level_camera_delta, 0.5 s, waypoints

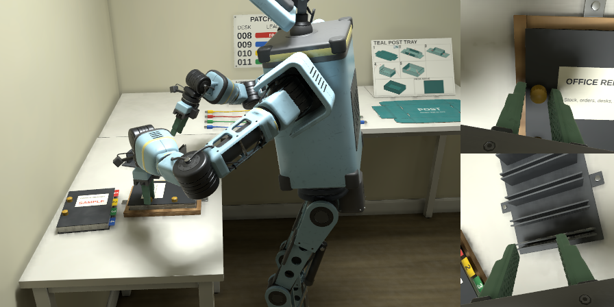R -218 707 1682, -44 90 -5, 32 20 93, 45. L -276 788 1334, 0 100 -1, 18 1 98, 27. Base. Camera 1692, -1 43 90, 100 2 0

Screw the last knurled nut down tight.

R500500500 L500500499500377500500 B500500500
